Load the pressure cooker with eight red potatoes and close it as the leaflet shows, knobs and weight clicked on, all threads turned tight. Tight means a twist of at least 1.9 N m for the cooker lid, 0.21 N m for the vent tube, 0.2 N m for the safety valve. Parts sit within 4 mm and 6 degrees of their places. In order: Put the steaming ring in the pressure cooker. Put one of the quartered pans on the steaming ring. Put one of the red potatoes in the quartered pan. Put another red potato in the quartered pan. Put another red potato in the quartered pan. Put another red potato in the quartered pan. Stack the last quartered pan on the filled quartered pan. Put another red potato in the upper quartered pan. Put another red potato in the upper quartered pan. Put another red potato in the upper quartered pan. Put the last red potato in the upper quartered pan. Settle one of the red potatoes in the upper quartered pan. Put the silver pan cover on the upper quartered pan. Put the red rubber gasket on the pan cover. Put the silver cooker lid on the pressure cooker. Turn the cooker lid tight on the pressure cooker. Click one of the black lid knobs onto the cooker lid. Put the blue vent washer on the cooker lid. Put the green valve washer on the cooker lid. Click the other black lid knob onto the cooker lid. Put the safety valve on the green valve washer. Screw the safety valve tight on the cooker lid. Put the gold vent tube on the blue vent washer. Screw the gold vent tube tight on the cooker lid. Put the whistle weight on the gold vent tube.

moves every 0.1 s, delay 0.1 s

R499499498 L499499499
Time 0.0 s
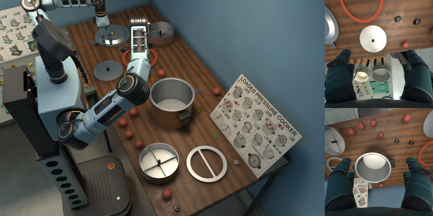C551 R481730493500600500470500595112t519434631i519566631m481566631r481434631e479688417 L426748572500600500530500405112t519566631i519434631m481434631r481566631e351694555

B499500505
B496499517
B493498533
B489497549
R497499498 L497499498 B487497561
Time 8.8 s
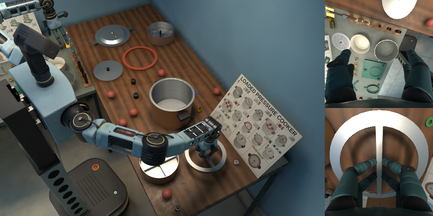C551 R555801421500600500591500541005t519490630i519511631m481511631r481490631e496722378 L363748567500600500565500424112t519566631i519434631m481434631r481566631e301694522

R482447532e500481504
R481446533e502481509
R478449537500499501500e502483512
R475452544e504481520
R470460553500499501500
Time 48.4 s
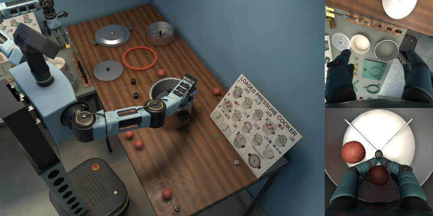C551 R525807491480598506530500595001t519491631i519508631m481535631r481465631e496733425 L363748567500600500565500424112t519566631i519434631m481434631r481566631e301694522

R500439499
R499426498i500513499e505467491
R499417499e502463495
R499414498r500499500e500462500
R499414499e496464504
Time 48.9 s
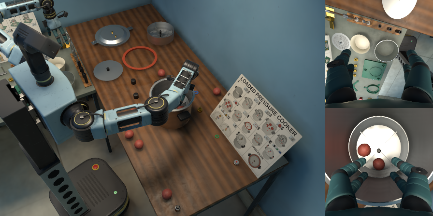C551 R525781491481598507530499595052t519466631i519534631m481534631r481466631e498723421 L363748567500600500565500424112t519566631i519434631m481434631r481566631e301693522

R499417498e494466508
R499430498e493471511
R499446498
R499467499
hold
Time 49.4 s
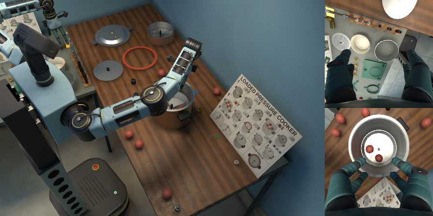C551 R525751491481598506530500595053t519466631i519535631m481534631r481466631e497710422 L363748567500600500565500424112t519566631i519434631m481434631r481566631e301694522

hold
hold
hold
hold
B505501495
B513503486
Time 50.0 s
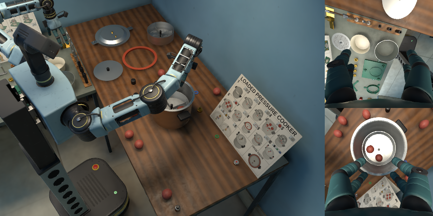C551 R525749491480598506530500595053t519466631i519535631m481534631r481466631e496708424 L363748567500600500565500424112t519566631i519434631m481434631r481566631e301694522

B523505476
B532506466
B541507457
R502501500 B548508450
B553509445
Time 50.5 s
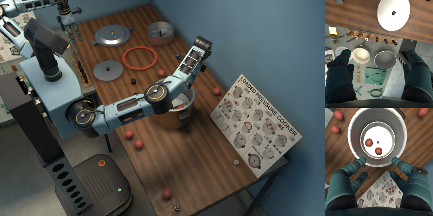C551 R537749487481598508539500592053t519466631i519535631m481534631r481466631e502708423 L383748578500600500558500418112t519566631i519434631m481434631r481566631e317694539

B557509441
B558509439
B558509439
B556509441
B553508444
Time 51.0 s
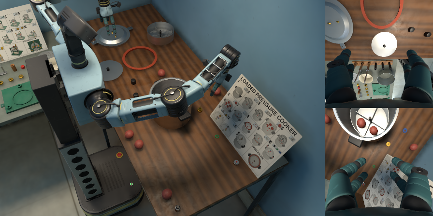C551 R565749475483598512557500582053t519466631i519535631m481534631r481466631e517708419 L433748596500600500540500408112t519566631i519434631m481434631r481566631e360694571

B548508449
B541507457
B533506465
B524504475
B514503485
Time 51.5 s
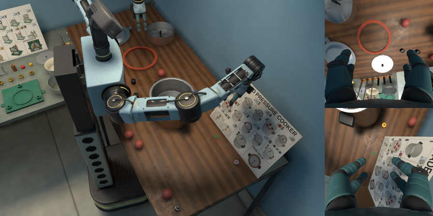C551 R585749461485598514570500571053t519466631i519535631m481534631r481466631e528708413 L475748602500600500524500403112t519566631i519434631m481434631r481566631e398694590

hold
hold
hold
hold
hold
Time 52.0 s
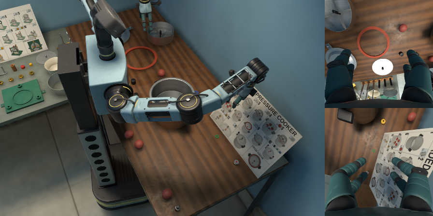C551 R587749458486598515572500569053t519466631i519535631m481534631r481466631e529708412 L480748602500600500521500402112t519566631i519434631m481434631r481566631e405694592

hold
hold
hold
hold
R499504499e500504502 L499503499e502504501
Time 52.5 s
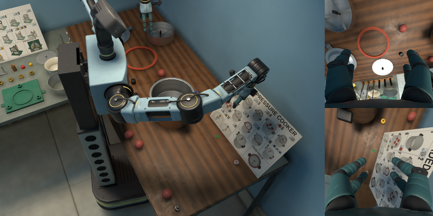C551 R587749458486598515572500569053t519466631i519535631m481534631r481466631e529708412 L481748602500600500521500402112t519566631i519434631m481434631r481566631e405694592

R499512499e501512502 L500511499e502512501
R499521499e500522502 L500521499e502521501
R499528499e501529501 L499528499e501528501
R499532499e501531501 L499532499e501530501
R499532499e501531501 L499532499e501530501
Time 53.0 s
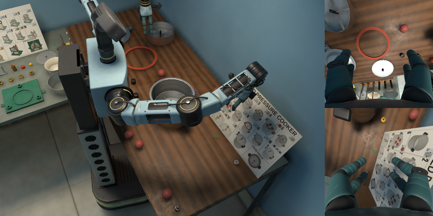C551 R587755458486598515572500569053t519466631i519535631m481534631r481466631e529714412 L481754602500600500521500402112t519566631i519434631m481434631r481566631e405699592

R499528499e500529502 L499528499e501529501
R499519499e500523503 L499519499e501524501
hold
hold
hold
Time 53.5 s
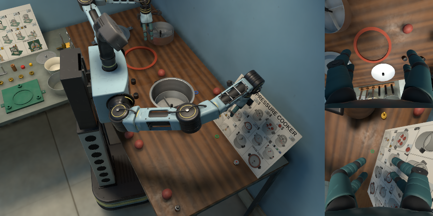C551 R588765458486598515572500569053t519466631i519535631m481534631r481466631e529724413 L481764602500600500521500402112t519566631i519434631m481434631r481566631e405710592

hold
hold
L499483499t500495500i500505500m500505500r500495500
L499464499t500488500i500512500m500512500r500488500
L499442499t500488500i500512500m500512500r500488500
L499432499t500489500i500511500m500511500r500489500e510484496
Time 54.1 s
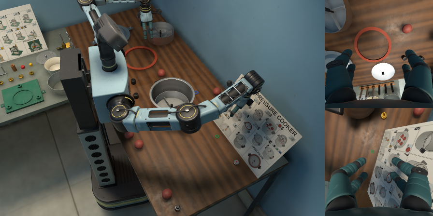C551 R588765458486598515572500569053t519466631i519535631m481534631r481466631e529725413 L481760602500600500521500402106t519561631i519438631m481438631r481561631e405710592

L499436498t500489500i500511500m500511500r500489500e511476491
L499448498t500489500i500511500m500511500r500489500e510476490
L500468498t500489500i500511500m500511500r500489500
Lt500491500i500511500m500511500r500489500
R498500499 L499495499t500496500i500506500m500506500r500494500
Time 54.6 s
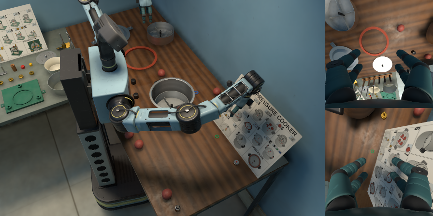C551 R588765458486598515572500569053t519466631i519535631m481534631r481466631e529725413 L481737602500600500521500402071t519543631i519455631m481455631r481545631e408702589

Lt500486498i500522497m500522497r500478497
Lt500496499i500505499m500505499r500495499
Lt500485498i500522496m500522496r500478496
Lt500505501i500493501m500493501r500507501
Lr500508501
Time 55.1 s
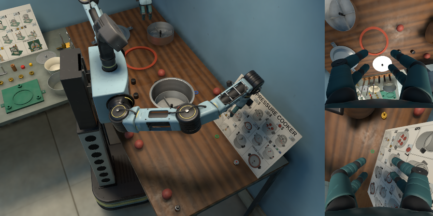C551 R587765458486598515572500569053t519466631i519535631m481534631r481466631e529725412 L481736602500600500521500402043t519531630i519472630m481472630r481528630e408702589

L498499498
hold
hold
hold
hold
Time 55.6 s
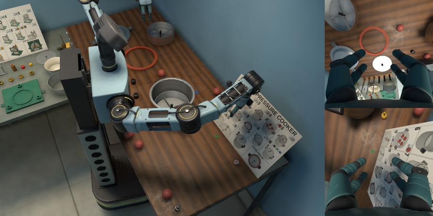C551 R587765458486598515572500569053t519466631i519535631m481534631r481466631e529725412 L481736602500600500521500402056t519536631i519464631m481464631r481536631e408702589

hold
L500500500499500499500
L501502502497498497500
L503505506493497495500e501514510
L507508510489495492500e501523516
L512513513485494489500e504533522
L518517514481493487500e508541526
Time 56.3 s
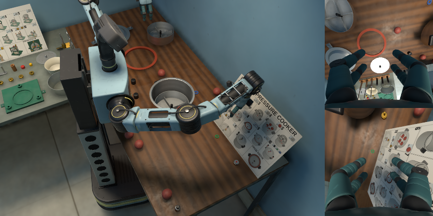C551 R587766458486598515572500569053t519466631i519535631m481534631r481466631e529725412 L482737603505600493524492403056t519536631i519464631m481464631r481536631e408706591

L526522513478493487500e514548528
L536526510475494487500e526551530
L548528504473495488500e536555529
L561529495473498490500e549554527
L573526483474500493500
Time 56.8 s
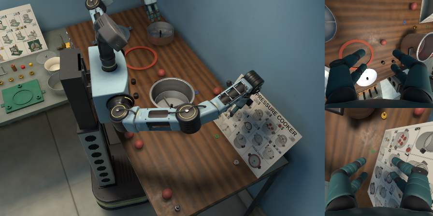C551 R587765458486598515572500569053t519466631i519535631m481534631r481466631e529725412 L494746608524590463528457414056t519536631i519464631m481464631r481536631e415725603

Re500499502 L583521469477504497500e577538515
L590513454481506500500e587525506
Re500497502 L594504440488508502500e593508495
Re500499502 L594499430496509503500e595494484
L590499424505510503500e592482472
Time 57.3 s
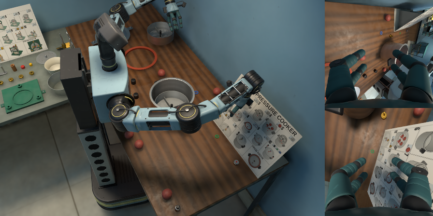C551 R587765458486598515572500569053t519466631i519535631m481534631r481466631e529724412 L528754595524572435523431432056t519536631i519464631m481464631r481536631e446740608

L583501422512511502500e588476461
L575502422518511500500e581472451
L566501423522510498500e571469444
L557497427526509496500e561467438
L549492432527508493500e549466436
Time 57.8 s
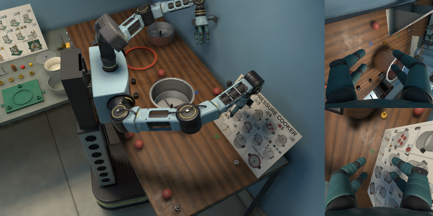C551 R588766458486598515572500569053t519466631i519535631m481534631r481466631e529724412 L562755564510582443513442419056t519536631i519464631m481464631r481536631e482731592

L541487439528507491500e539467435
L535484446527506490500e529469437
L528481454526505490500e521473440
L522479461523504489500e514478447
L516479468520503490500e509483453
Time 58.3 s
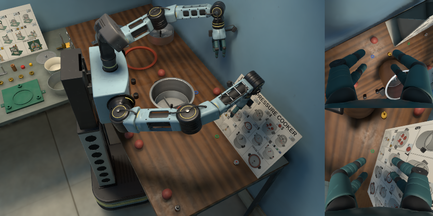C551 R588766458486598515572500569053t519466631i519535631m481534631r481466631e529724412 L580751540515596476500476403056t519536631i519464631m481464631r481536631e498717566

L512481475516502491500e506487461
L508485481512501493500e504492469
L505490488508501495500
hold
hold
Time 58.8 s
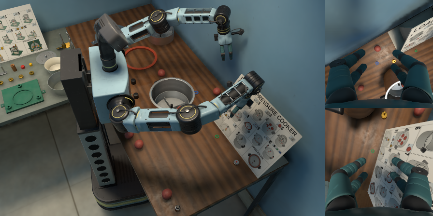C551 R588766458486598515572500569053t519466631i519535631m481534631r481466631e529724412 L586744530525597497495498400056t519536631i519464631m481464631r481536631e500711551

L498499501501500499500
hold
hold
hold
hold
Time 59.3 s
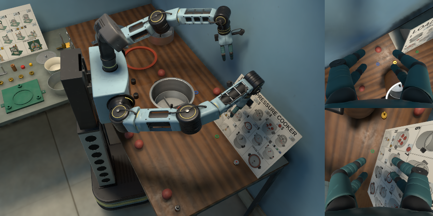C551 R588766458486598515572500569053t519466631i519535631m481534631r481466631e529724412 L586743529527596499495500400056t519536631i519464631m481464631r481536631e500711550

hold
L496500501
hold
L496500502
hold
L498500501
hold
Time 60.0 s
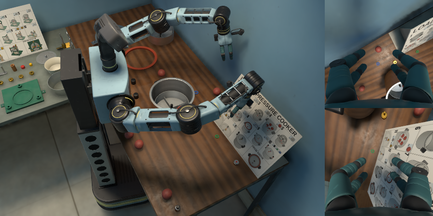C551 R587766458486598515572500569053t519466631i519535631m481534631r481466631e529724412 L586743530527596499495500400056t519536631i519464631m481464631r481536631e500711551

hold
L498518500
L498538500
L498561501
L498575501
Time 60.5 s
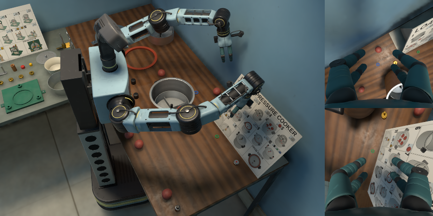C551 R587766458486598515572500569053t519466631i519535631m481534631r481466631e529724412 L586748530527596499495501400056t519536631i519464631m481464631r481536631e500712554

L497583501
L497586500
L497586499e506535509
L498583499e505534503
L498571499e505531499
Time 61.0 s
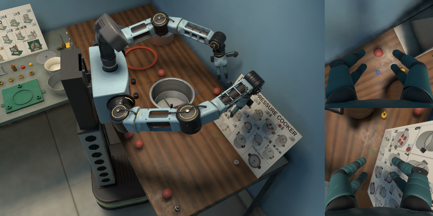C551 R588766458486598515572500569053t519466631i519535631m481534631r481466631e529724412 L586781530526596499495501400056t519536631i519464631m481464631r481536631e501724563

L498556500e505525496
L498534500e503516496
Le501510498
hold
hold
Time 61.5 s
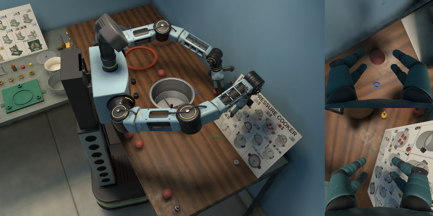C551 R588766458486598515572500569053t519466631i519535631m481534631r481466631e529724412 L586803530526596499495500400056t519536631i519464631m481464631r481536631e503733562

L499500500499500500500
hold
hold
hold
hold
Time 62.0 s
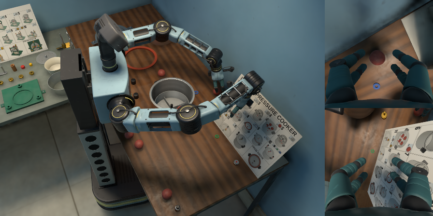C551 R587766458486598515572500569053t519466631i519535631m481534631r481466631e529724412 L586804529526596498495499400056t519536631i519464631m481464631r481536631e503734562

hold
L499498500
hold
L499498500
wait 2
L498500501
L499503501
L502514502
L505525503
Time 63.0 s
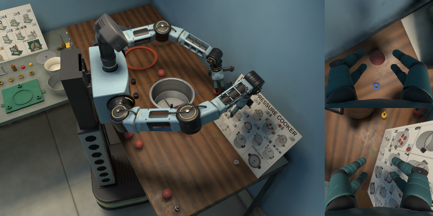C551 R588766458486598515572500569053t519466631i519535631m481534631r481466631e529724412 L586803530526596498495499400056t519536631i519464631m481464631r481536631e503734562

L506530503
L506527502
L503517501501500499500
hold
hold
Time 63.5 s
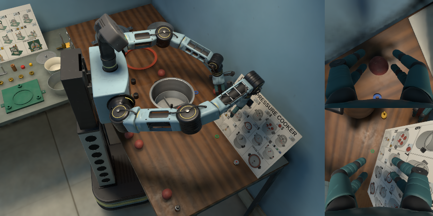C551 R588766458486598515572500569053t519466631i519535631m481534631r481466631e529724412 L589814530526597498495499400056t519536631i519464631m481464631r481536631e505741558

hold
hold
Lt500491500i500508500m500508500r500492500
Lt500488502i500507501m500510500r500490500
Li500505502m500510500
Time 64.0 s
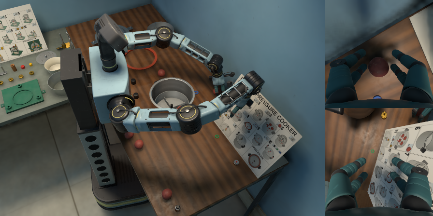C551 R588766458486598515572500569053t519466631i519535631m481534631r481466631e529724412 L589814530527596499495500400049t519532631i519467631m481467631r481533631e505741558

Lt500489501i500505502m500508500r500493500
Lt500486499i500507501m500511499r500490499
Lt500486498i500508500m500511498
Lt500489498i500509499
Li500509499
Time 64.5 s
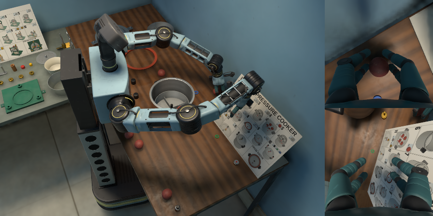C551 R588766458486598515572500569053t519466631i519535631m481534631r481466631e529724412 L589814530527596499495500400020t519512632i519476633m481471632r481530632e505741558

Li500509499m500510498
Li500508499
hold
hold
L498494500
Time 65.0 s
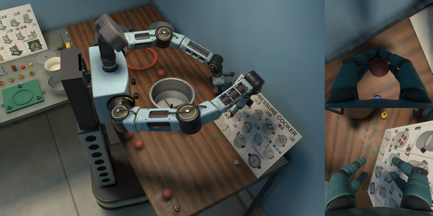C551 R588766458486598515572500569053t519466631i519535631m481534631r481466631e529724412 L589814530527596499495500400005t519508631i519487632m481471632r481530632e505741558

L498487500
L496476499
L492466497500501500500
L483456494500502501500
L473450490500503501500
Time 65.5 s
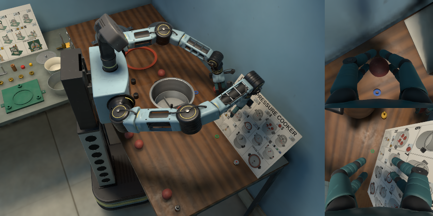C551 R588766458486598515572500569053t519466631i519535631m481534631r481466631e529724412 L588806530527596499494500400005t519508631i519488632m481471632r481530632e504737560

L464447485500503501500
L457447482500504501500e483461521
L454446481500504502500
L453447481500504502500
L453447481500504503500
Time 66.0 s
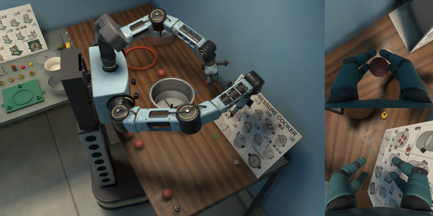C551 R587766458486598515572500569053t519466631i519535631m481534631r481466631e529724412 L573785523527596498489501401005t519508631i519488632m481471632r481530632e498722569

L452448480500504503500
L447456477500505503500
L440465474500506503500
L433478472500506503500
L428487470500507503500e484482506
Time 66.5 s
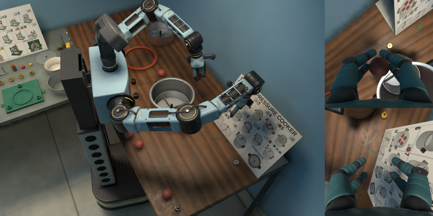C551 R587766458486598515572500569053t519466631i519535631m481534631r481466631e529724412 L552767514525597496483500402005t519508631i519488632m481471632r481530632e490710575

L426493469500507503500
L425496468500507503500
L429498470500506503500
L435500472500506503500
L448503478500505502500
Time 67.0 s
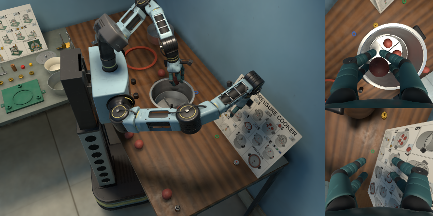C551 R587766458486598515572500569053t519466631i519535631m481534631r481466631e529724412 L522764502522597494474500404005t519508631i519488632m481471632r481530632e484703577

L460506484500504502500e500492492
L476506491
hold
hold
L498500500
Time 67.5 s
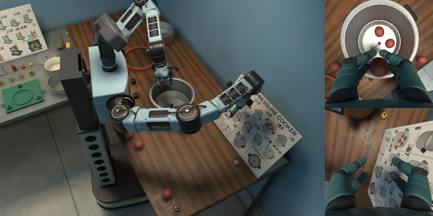C551 R587766458486598515572500569053t519466631i519535631m481534631r481466631e529724412 L510766497521598494470500405005t519508631i519488632m481471632r481530632e483700574

L498500500500500501500
hold
L498507499
L497519499
L496534500
